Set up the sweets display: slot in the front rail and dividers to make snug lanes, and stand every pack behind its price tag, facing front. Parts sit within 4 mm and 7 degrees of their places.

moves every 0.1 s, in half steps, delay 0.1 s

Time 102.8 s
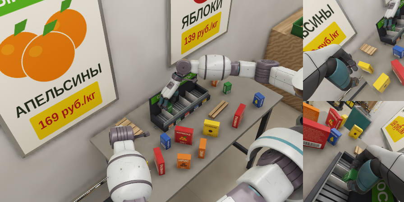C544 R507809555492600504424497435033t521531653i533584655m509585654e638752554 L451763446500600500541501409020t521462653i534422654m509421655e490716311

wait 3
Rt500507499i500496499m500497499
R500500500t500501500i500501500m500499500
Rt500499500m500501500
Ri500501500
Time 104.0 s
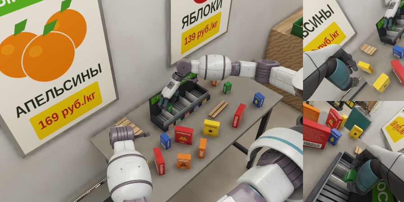C544 R507807555492600504424496435042t521527653i534589655m509589655e638752554 L451763446500600501541501409020t521462653i534422654m509421655e490716311

R515396504500514500500e528452526
R544396514500538500500
R574422519498562499500m500501500
R591460524496578499500
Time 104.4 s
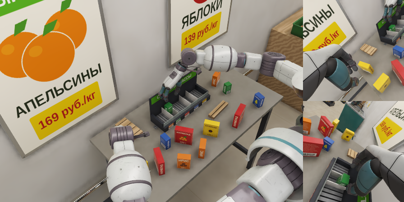C544 R512788556493600506414497449056t521520653i534596655m509596655e645743559 L450763446500600501541501409020t521462653i534422654m509421655e491716311

R593482524496580501500
R593498524496580501500
R591500524498582501500
R591498524498584499500
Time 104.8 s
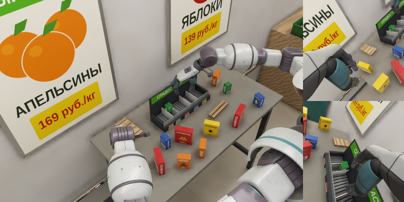C544 R534785562497600507401496510056t521520653i534596655m509596655e675740562 L451763446500600501541501409020t521462653i534422654m509421655e491716311

R593500524498584499500
R594500527498584499500e560500493
R594502529499584498500e545498495
R591500532499584498500
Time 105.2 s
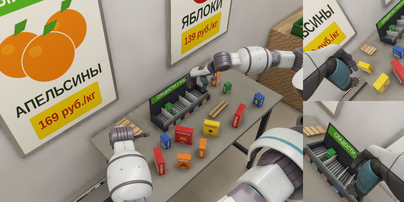C544 R551784566499600506418496557056t521520653i534596655m509596655e686741561 L451763446500600501541501409020t521462653i534422654m509421655e490716311

R586502537499584498500
R580500543501584498500
R577502547501584498500e494506498
R573504552501584498500e487506501
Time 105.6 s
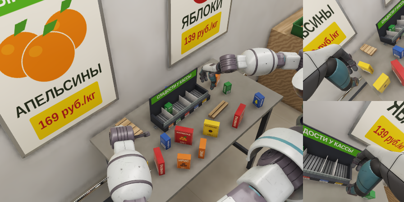C544 R568784574501600504463496593056t521520653i534596655m509596655e692742560 L451763446500600501541501409020t521462653i534422654m509421655e490716311

R570502555501584498500e482508499
R570502555499584498500e478514498
R569500553499584498500e479502503
R560504547499574498500e482470514
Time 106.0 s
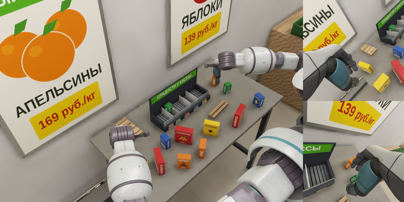C544 R583784585501600503521497598056t521520653i534596655m509596655e691744559 L451763446500600501541501409020t521462653i534422654m509421655e490716311

R549502542501564498500e487426526
R548502539501558498500e491402527
R557512544499566498500e490404522
R564526550498574499500e490422516
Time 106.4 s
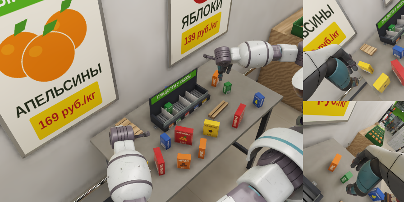C544 R593785593501600502561497579056t521520653i534596655m509596655e689732563 L451763446500600501541501409020t521462653i534422654m509421655e490716311

R557562544498566499500e485452511
R541592533498548499500e483492504
R521588516498526499500e484518500
R507564506e488522499
